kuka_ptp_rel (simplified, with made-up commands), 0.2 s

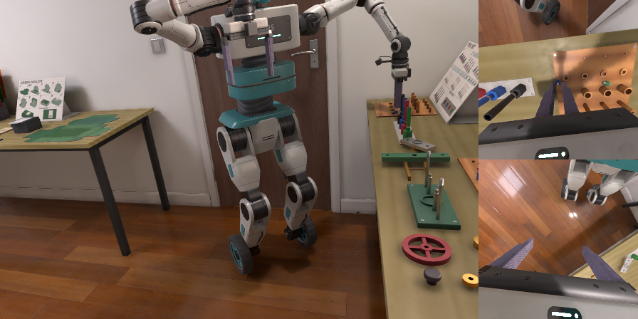R joints 121 50 -98 113 -66 97 -117, 388 -209 1076, 0 0 -100, 0 100 0, 128. L joints 0 109 -45 105 103 -43 52, 271 553 795, 0 0 -100, -77 64 0, 18. Torso joints 358. Base. Camera 1389 -687 1264, -86 34 -39, 42 90 -13

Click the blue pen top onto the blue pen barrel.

L: PTP_REL {A1 -0.73, A2 -1.33, A3 0.32, A4 -0.70, A5 -1.23, A6 0.24, A7 0.53}
